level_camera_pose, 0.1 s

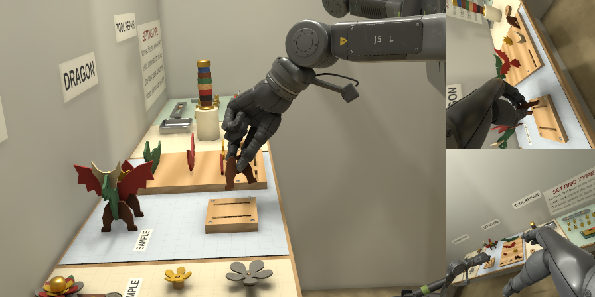R 282 -43 1261, -28 45 -85, -93 8 35, 96, tips 15 -12 123, 21 106 124, 4 106 125, -13 107 122, -28 104 102. L 12 260 806, -46 79 -39, 40 -21 -89, 0, tips 15 -41 124, 23 -55 125, 5 -55 125, -10 -43 56, -22 -42 51. Base. Camera 325, -2 28 96, 100 6 0
R570489565472545415407508535096t500500500i500500500m500500500r500500500l500500500 L503565451454579461540479411000t500500500i500500500m500500500r500500500l500500500 B500500500

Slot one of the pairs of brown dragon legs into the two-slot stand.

R570489565472545415407509535096 L501565444449581471515476404000t503478491i498511495m500510495l501501500
